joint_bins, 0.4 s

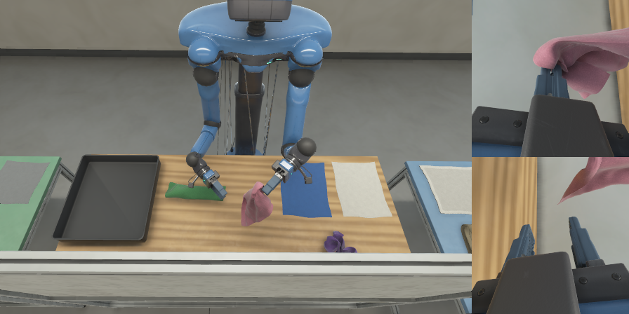R joints 13 -8 120 63 -63 -148, 530 -136 173, 73 65 -21, 15 14 98, 49. L joints -4 32 123 39 -85 -106, 625 35 425, 69 -68 -26, -18 18 -97, 2. Torso joints 686. Base. Camera 1026 -81 1278, -54 0 -84, -1 100 1

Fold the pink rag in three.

128 128 127 129 129 127 133 128 127 128 128 129 127 4 133 128 128 128
